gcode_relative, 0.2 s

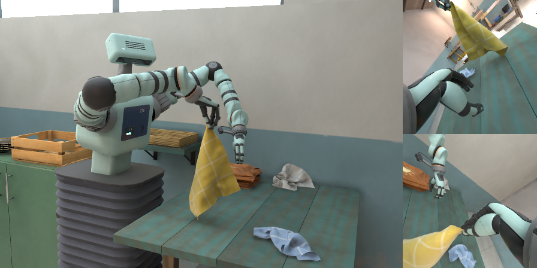R 457 -81 1145, 12 12 -98, 70 69 17, 0, tips 12 35 105, 18 39 104, 3 38 105. L 477 181 968, 7 -15 -99, -45 88 -16, 39, tips 12 -13 104, 18 -65 105, 4 -65 105. Base. Camera 919 -1264 1324, -38 91 -16, 92 39 3

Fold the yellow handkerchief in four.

T1 G91 G1 X4.4 Y3.5 Z13.3 A0.0 B0.0 C-0.4 S0.0
T2 G91 G1 X0.2 Y0.5 Z0.1 A-0.4 B-0.2 C0.0 S39.8
